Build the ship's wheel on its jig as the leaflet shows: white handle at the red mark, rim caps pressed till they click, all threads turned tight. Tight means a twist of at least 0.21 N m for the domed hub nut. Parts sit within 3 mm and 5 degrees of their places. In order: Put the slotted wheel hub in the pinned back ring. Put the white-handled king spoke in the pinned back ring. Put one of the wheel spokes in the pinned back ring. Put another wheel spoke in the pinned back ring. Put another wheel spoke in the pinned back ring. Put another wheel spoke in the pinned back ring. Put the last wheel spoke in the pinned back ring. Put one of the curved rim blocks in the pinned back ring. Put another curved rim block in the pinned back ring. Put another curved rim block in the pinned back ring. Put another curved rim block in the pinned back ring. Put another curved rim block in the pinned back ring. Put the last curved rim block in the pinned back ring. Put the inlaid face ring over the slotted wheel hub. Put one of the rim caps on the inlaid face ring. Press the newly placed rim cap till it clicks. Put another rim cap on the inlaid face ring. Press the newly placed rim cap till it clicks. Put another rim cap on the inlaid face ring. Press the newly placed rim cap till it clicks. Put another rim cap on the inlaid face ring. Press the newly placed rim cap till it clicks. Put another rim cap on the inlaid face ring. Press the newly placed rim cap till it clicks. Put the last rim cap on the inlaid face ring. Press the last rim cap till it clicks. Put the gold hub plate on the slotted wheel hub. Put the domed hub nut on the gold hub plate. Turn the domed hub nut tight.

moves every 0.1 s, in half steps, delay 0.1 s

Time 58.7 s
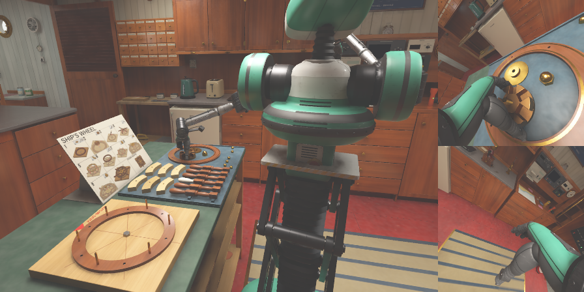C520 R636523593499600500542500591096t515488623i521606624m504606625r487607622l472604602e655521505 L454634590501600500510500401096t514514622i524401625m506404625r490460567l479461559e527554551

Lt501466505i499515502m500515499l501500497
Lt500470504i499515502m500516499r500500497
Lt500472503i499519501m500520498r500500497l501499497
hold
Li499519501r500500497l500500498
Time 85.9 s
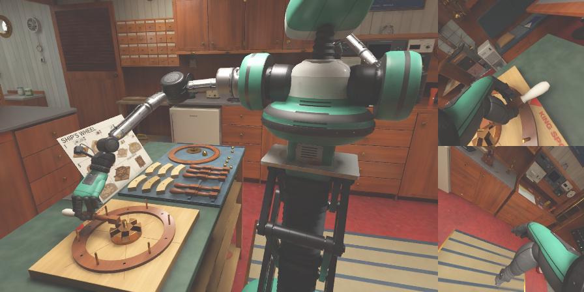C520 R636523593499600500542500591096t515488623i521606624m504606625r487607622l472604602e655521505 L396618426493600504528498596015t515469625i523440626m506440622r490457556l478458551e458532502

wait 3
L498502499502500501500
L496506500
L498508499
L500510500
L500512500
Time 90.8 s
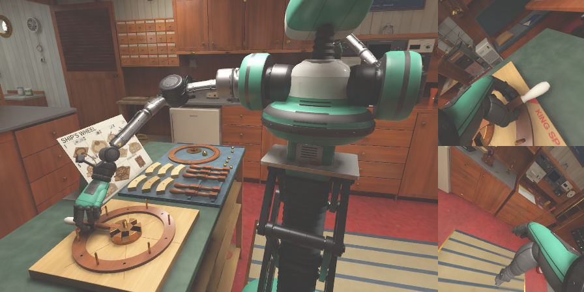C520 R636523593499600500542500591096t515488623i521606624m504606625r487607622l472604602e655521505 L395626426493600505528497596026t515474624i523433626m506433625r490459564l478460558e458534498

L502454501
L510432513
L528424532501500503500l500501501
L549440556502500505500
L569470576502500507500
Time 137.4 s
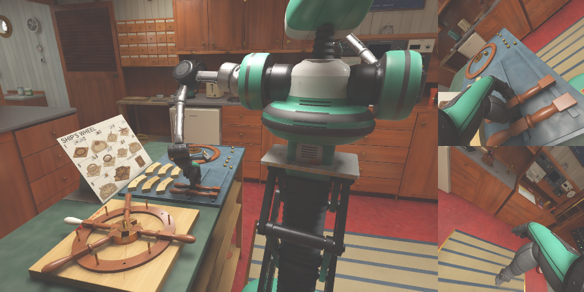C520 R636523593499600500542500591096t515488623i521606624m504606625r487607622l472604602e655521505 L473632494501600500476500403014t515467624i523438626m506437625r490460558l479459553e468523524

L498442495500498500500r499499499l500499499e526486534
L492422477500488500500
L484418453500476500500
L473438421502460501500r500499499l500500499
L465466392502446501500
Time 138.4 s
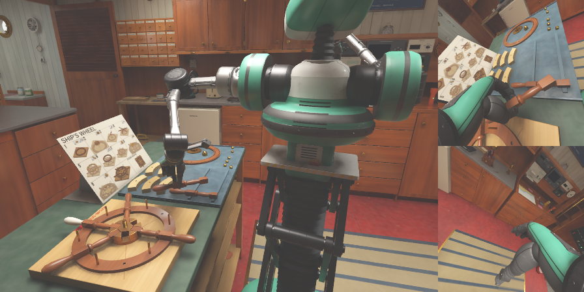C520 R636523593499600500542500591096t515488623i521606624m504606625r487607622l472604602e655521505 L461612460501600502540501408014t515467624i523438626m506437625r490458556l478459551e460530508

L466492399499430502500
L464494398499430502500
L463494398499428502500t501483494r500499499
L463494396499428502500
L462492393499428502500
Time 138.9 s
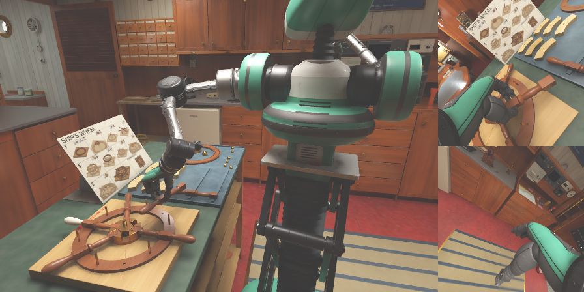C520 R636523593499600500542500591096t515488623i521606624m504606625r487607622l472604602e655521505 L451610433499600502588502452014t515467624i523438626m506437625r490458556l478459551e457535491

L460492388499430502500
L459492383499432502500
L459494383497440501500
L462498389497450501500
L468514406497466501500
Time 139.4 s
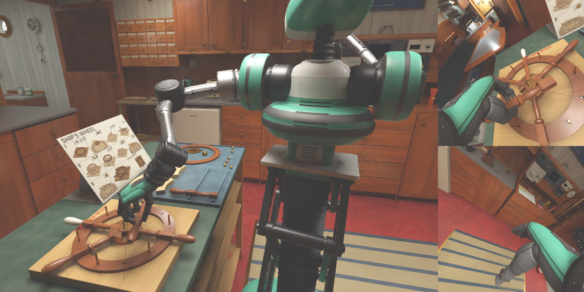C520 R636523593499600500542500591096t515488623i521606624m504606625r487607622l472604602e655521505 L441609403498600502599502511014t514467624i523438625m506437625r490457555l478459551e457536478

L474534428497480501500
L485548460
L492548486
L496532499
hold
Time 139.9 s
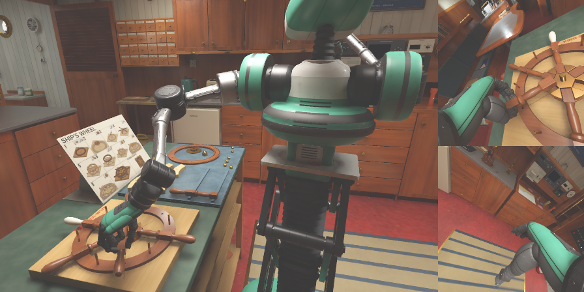C520 R636523593499600500542500591096t515488623i521606624m504606625r487607622l472604602e655521505 L435617387497600501596502528014t514467624i523438625m506437625r490457555l478459551e459540466

hold
hold
hold
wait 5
L502502501502498501500
L502506501504496500500
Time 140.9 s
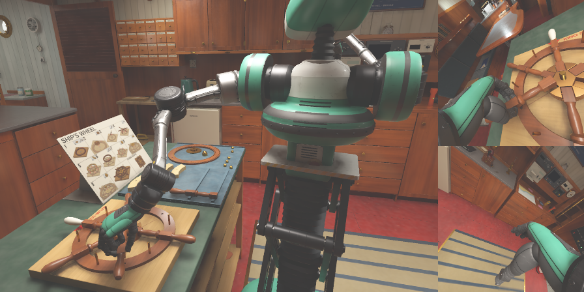C520 R636523593499600500542500591096t515488623i521606624m504606625r487607622l472604602e655521505 L435619387497600500596502528014t514467624i523438625m506437625r490457555l478459551e459541466

L502512501503496499500
L500514500
L500512500
L500510500
L500512500
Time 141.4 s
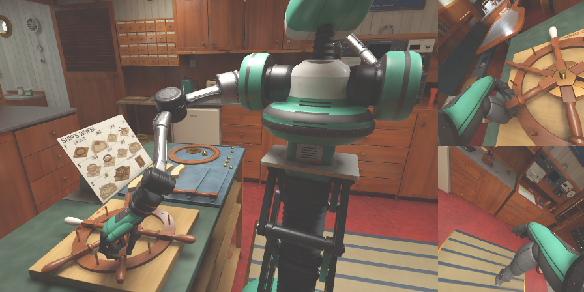C520 R636523593499600500542500591096t515488623i521606624m504606625r487607622l472604602e655521505 L435622387498600502595502530014t514467624i523438625m506437625r490457555l478459551e460542466

L500516500
L500518500
L499516502
L499512502
L500508500
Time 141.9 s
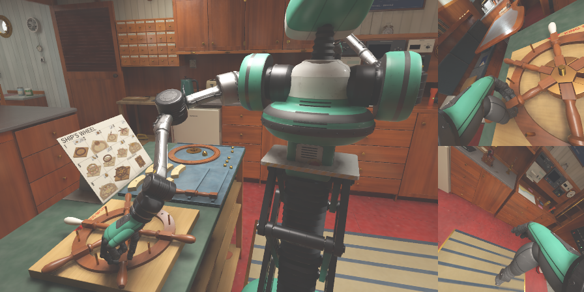C520 R636523593499600500542500591096t515488623i521606624m504606625r487607622l472604602e655521505 L435626387498600502595502530014t514467624i523438625m506437625r490457555l478459551e460543465

hold
hold
hold
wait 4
Lt501491497i499505498m500505498
Lt501500500i500501500m500501500
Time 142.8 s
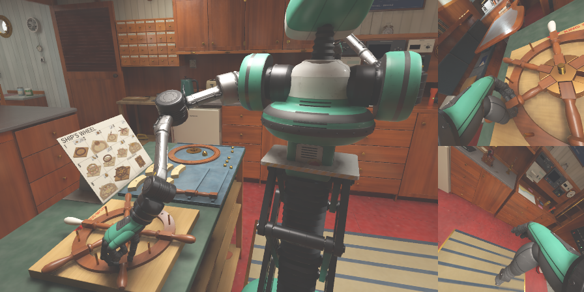C520 R636523593499600500542500591096t515488623i521606624m504606625r487607622l472604602e655521505 L435627387498600502595502530015t514467624i523438625m506437625r490457555l478459551e460544464

Lt500501500i500499500m500499500
Lt500501500i500498500m500498500
Lt500501500i500497500m500497500
Lt500502500i500497500m500497500
Lt500503500i500497500m500497500
Lt500503500m500499500r500501502l500501501
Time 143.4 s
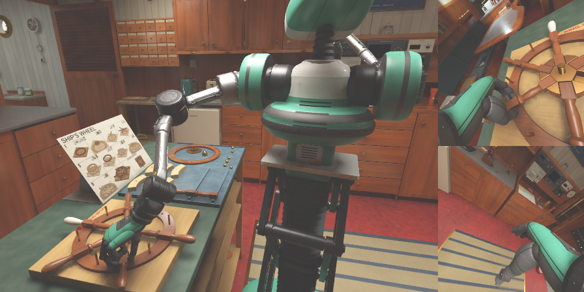C520 R636523593499600500542500591096t515488623i521606624m504606625r487607622l472604602e655521505 L435627387498600502595502530022t514471625i523434626m506434625r490457555l478459551e460544464

Lr500502504l500501504
Lt501501500r500502507l501502506
hold
Ll500500502
Lr500500502l500500502
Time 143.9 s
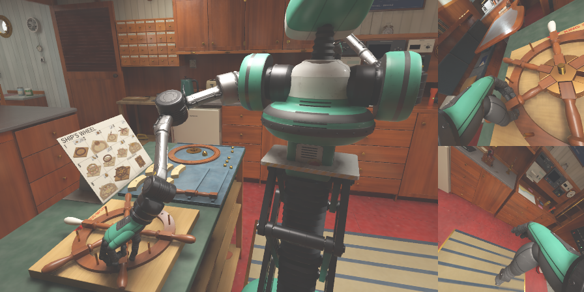C520 R636523593499600500542500591096t515488623i521606624m504606625r487607622l472604602e655521505 L435627387498600502595502530025t515473624i523433626m506433625r490459562l478461557e460544464

Lr500500502
Lr500500502
L500484500r500500502l501500502
L502458501
L505436510500506500500
L509424527500516500500
L520434555500530500500
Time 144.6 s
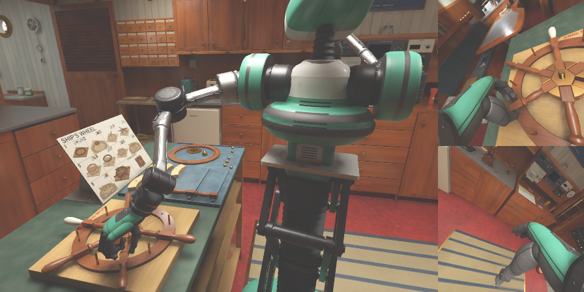C520 R636523593499600500542500591096t515488623i521606624m504606625r487607622l472604602e655521505 L436619388498600502596502528025t515473624i523433626m506433625r490459566l479461559e459541467

L531464587500544500500
L537490604501556498500
L537504609501564498500
L535508604503566499500
L533510597503568499500
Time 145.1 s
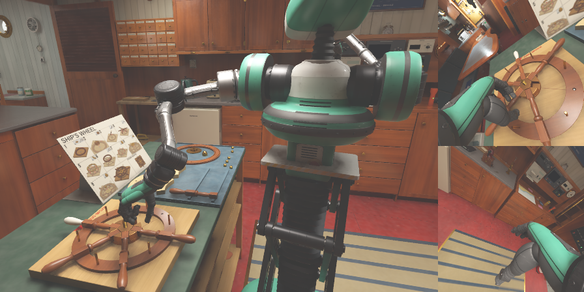C520 R636523593499600500542500591096t515488623i521606624m504606625r487607622l472604602e655521505 L443610410498600501599502487025t515473624i523433626m506433625r490459566l479461560e457537479

L533510592501568498500
L534510590501568498500
L532508590501566498500
L532508590501566498500
L532508590501568498500
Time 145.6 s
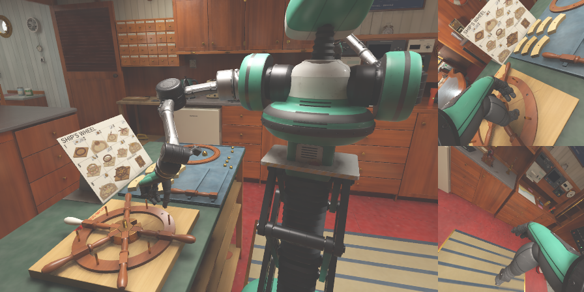C520 R636523593499600500542500591096t515488623i521606624m504606625r487607622l472604602e655521505 L452612434500600501574501433025t515473624i523433626m506433625r490459566l479461560e456536489

L531508591503568499500
L532508594503568499500
L535508597500568500500
L536508602500564500500
L537510604501560498500
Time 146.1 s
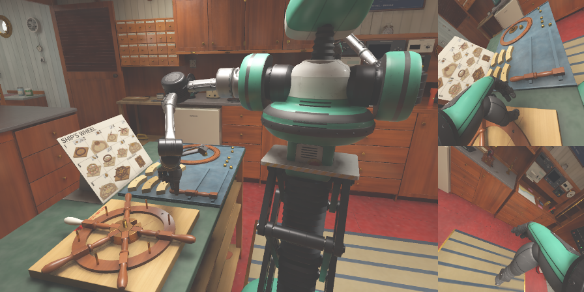C520 R636523593499600500542500591096t515488623i521606624m504606625r487607622l472604602e655521505 L461614458500600501522501402025t515473624i523433626m506433625r490459566l479461560e459531506

L534514595501552498500
L529520580502542501500
L520530559502528501500
L512538535501516498500
L505534515501508498500
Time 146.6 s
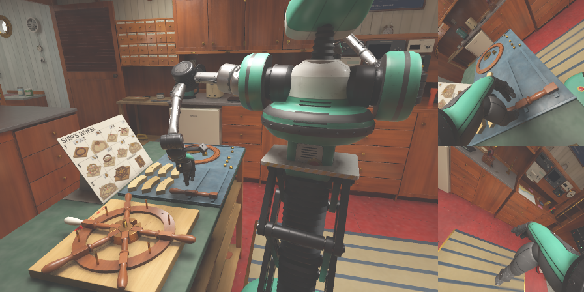C520 R636523593499600500542500591096t515488623i521606624m504606625r487607622l472604602e655521505 L469619481500600501480501402025t515473624i523433626m506433625r490459566l479461560e466523522

hold
hold
hold
hold
hold
hold
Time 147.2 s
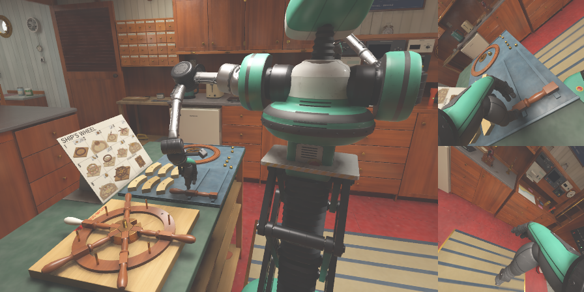C520 R636523593499600500542500591096t515488623i521606624m504606625r487607622l472604602e655521505 L470623483500600501476501403025t515473624i523433626m506433625r490459566l479461560e466523521

L500510500
L502518501
L503526499499500502500
L500528500
L500524500
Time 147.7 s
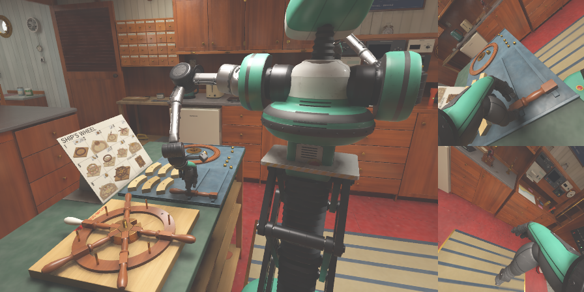C520 R636523593499600500542500591096t515488623i521606624m504606625r487607622l472604602e655521505 L470628483500600501477501403025t515473624i523433626m506433625r490459566l479461560e465525520

L500518500
L500514500
L500510500
hold
hold
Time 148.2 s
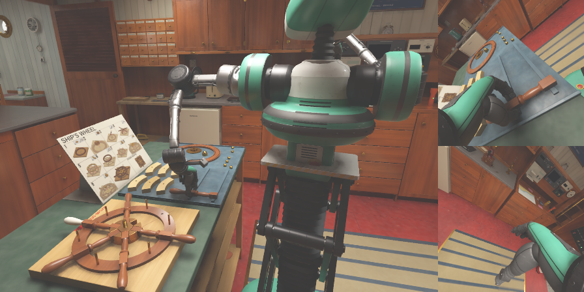C520 R636523593499600500542500591096t515488623i521606624m504606625r487607622l472604602e655521505 L470632483500600501477500403025t515473624i523433626m506433625r490459566l479461560e464527517

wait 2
Lt500497500i500503500m500502500
Lt500495500i500505500m500505500
Lt500495500i500505500
Lt500495500i500506500m500505500
Lt500500499i500506500m501500500
Lt500493498i500503499m500503499
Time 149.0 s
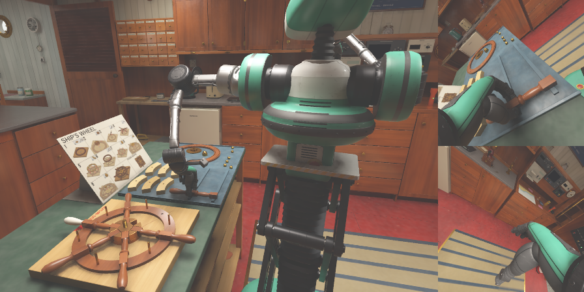C520 R636523593499600500542500591096t515488623i521606624m504606625r487607622l472604602e655521505 L470632483500600501477500403017t515470625i523438626m506438626r490459566l479461560e464527517

Lt501485495i499505497m500506497r500500497l500500497
Lt502479493i499507496m499508496
Lr500500497
Lt502482494i499509497r500500497l501499498
Lm500508497l501499498
Lr500500497l501499498
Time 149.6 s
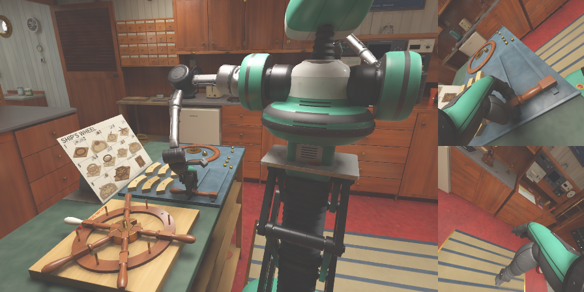C520 R636523593499600500542500591096t515488623i521606624m504606625r487607622l472604602e655521505 L470632483500600501477500403015t515468624i524438625m506438625r490459562l479460556e464527517

Lr500500497l500500498
hold
Lr500499497l500500498
L500494500
L500472500
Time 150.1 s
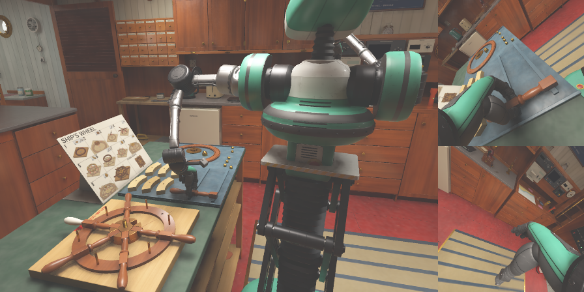C520 R636523593499600500542500591096t515488623i521606624m504606625r487607622l472604602e655521505 L470632483500600501477500403015t515468624i524439625m507438625r490459558l479460553e464527517

L499448497500502500500r499499499l500499499
L497438492500512500500
L492438486500526500500
L488446476501544498500
L483458467501556498500
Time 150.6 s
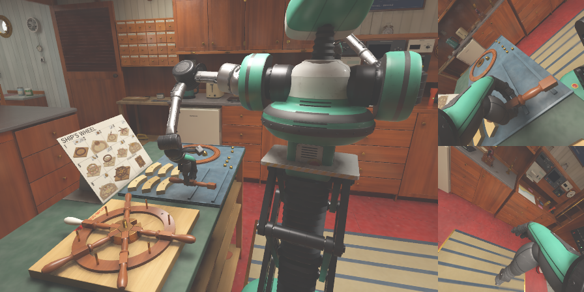C520 R636523593499600500542500591096t515488623i521606624m504606625r487607622l472604602e655521505 L469618481499600501464500407015t515468624i524438625m507438625r490458556l478459552e467522523

L480472462500564500500
L480480462502566501500
L480486462501566498500
L480492462501566498500
L480494462500566500500
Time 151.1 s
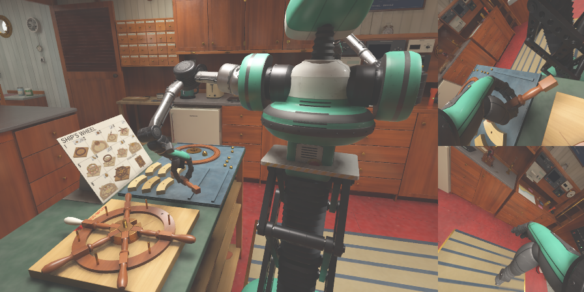C520 R636523593499600500542500591096t515488623i521606624m504606625r487607622l472604602e655521505 L464612471501600502418501443015t515468624i524439625m507438625r490458556l478459552e467522524

L482494463500566500500
L481494465500566500500t503483494m499509496r500499499l500500499
L481494465500566500500
L480492462498566499500
L480492462498566499500
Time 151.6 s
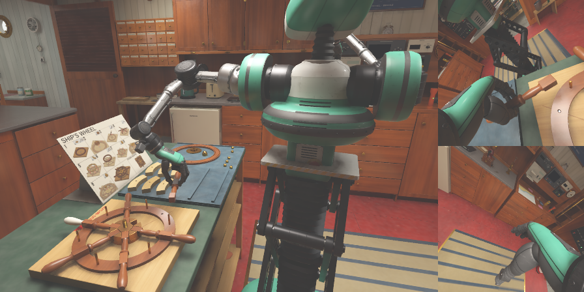C520 R636523593499600500542500591096t515488623i521606624m504606625r487607622l472604602e655521505 L459611461501600502400501501015t516468624i524438625m507438625r490457556l478459551e468522525

L479492460498566499500
L478494457499564497500
L477496455501560498500
L475500454500554500500
L476512452497536501500
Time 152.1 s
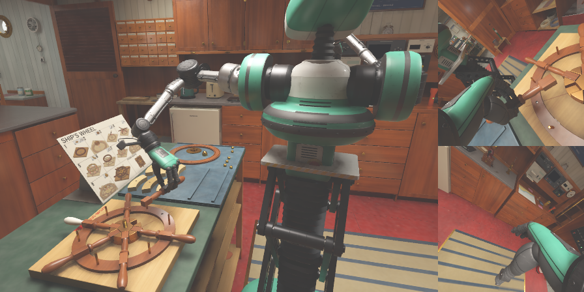C520 R636523593499600500542500591096t515488623i521606624m504606625r487607622l472604602e655521505 L453609450504600501418502557014t516468624i524438625m507438625r490457556l478459551e470521527

L479528455497520501500
L487542472
L496546488
L499528497
L500510500
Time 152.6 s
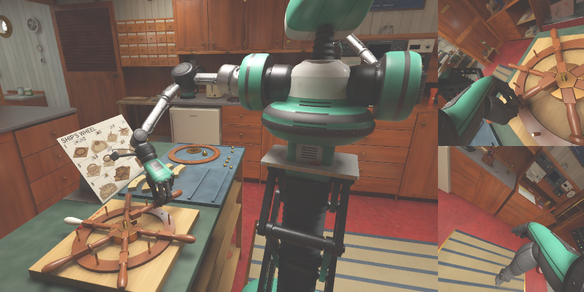C520 R636523593499600500542500591096t515488623i521606624m504606625r487607622l472604602e655521505 L449618442504600500426503567014t516468624i524438625m507438625r490457556l478459551e466525521

hold
L502498501
hold
hold
hold
hold
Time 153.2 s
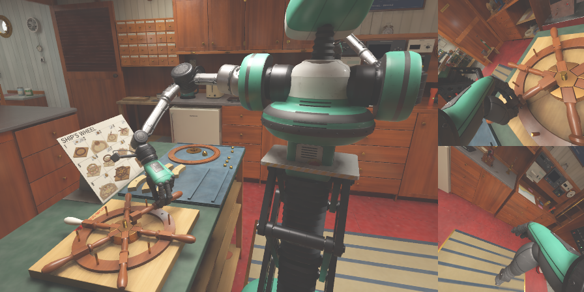C520 R636523593499600500542500591096t515488623i521606624m504606625r487607622l472604602e655521505 L449619442503600500426503567014t516468624i524438625m507438625r490457556l478459551e466525521

L502502501502502501500
L504506500502506501500
L503510499
L502512501
L500512500
L500512500
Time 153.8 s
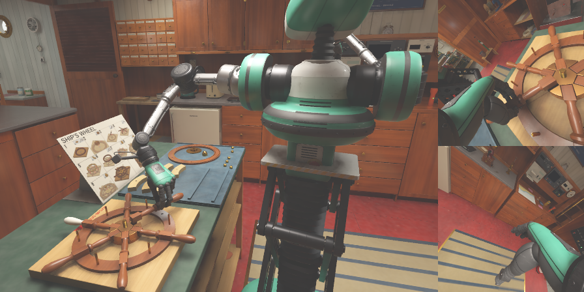C520 R636523593499600500542500591096t515488623i521606624m504606625r487607622l472604602e655521505 L449621442503600500428502569014t516468624i524438625m507438625r490457556l478459551e465525520

L500514500
L500516500
L499516497
L498516499
L500512500
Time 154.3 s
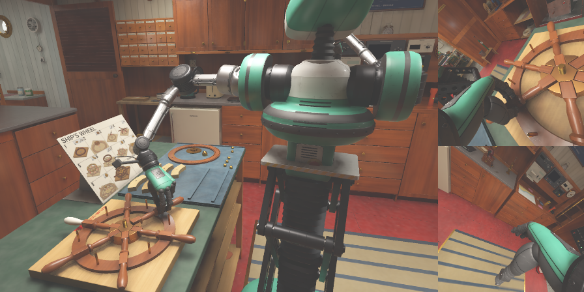C520 R636523593499600500542500591096t515488623i521606624m504606625r487607622l472604602e655521505 L449625442503600500428502569014t516468624i524438625m507438625r490457556l478459551e464526518

L502508501
hold
hold
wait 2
Lt501483495i498510497m500508497
hold
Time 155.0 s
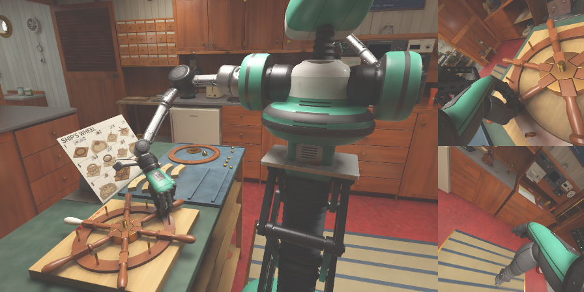C520 R636523593499600500542500591096t515488623i521606624m504606625r487607622l472604602e655521505 L449627442503600500428502569014t516468624i524438625m507438625r490457556l478459551e464527517

hold
hold
L498498499
hold
hold
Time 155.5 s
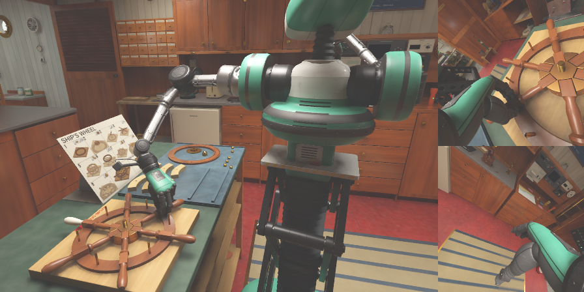C520 R636523593499600500542500591096t515488623i521606624m504606625r487607622l472604602e655521505 L449626442503600500428502569015t516468624i524438625m507438625r490457556l478459551e464527518

hold
L500500500
hold
hold
L500500500
hold
hold
L502500501
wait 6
Lt501491498i499505499m499504499
Lt500501500i500501500m500501500
Li500499500m500499500
Lt500501500i500498500m500498500
Lt500501500i500498500m500497500
